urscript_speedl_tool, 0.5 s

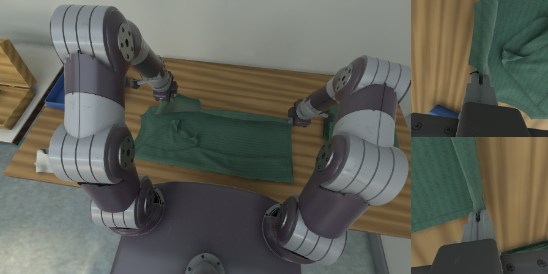R 369 718 461, 5 95 31, 13 -31 94, 5. L -140 617 506, 5 95 32, -13 33 -94, 4. Base. Head 8 62. Camera 788, 0 88 47, 100 0 0

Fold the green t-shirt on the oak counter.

speedl(in_tool([0.001, -0.032, 0.010, -0.13, -0.11, -0.03]), a=5) # right
rq_move(247) # right
speedl(in_tool([-0.004, 0.117, 0.026, 0.16, -0.06, 0.02]), a=5) # left
rq_move(247) # left
set_base([0.000, 0.000, 0.000])
set_head([0.00, 0.00])
